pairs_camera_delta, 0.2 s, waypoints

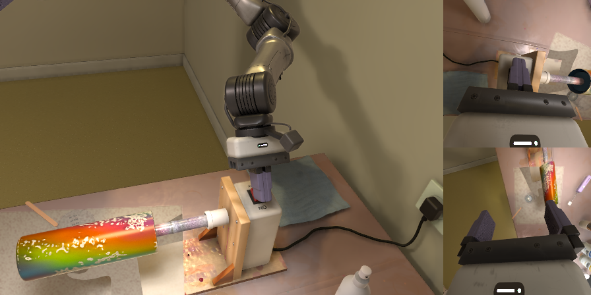R -335 -203 526, 52 62 59, 23 56 -80, 94. L 71 80 637, 12 99 9, -95 14 -26, 0. Camera 674, 6 -76 -64

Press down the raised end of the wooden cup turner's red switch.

R: position x=+0 y=+0 z=+1 | L: position x=+0 y=+3 z=+5 rotation rx=+0.4 ry=+0.0 rz=+0.0 grip=+1
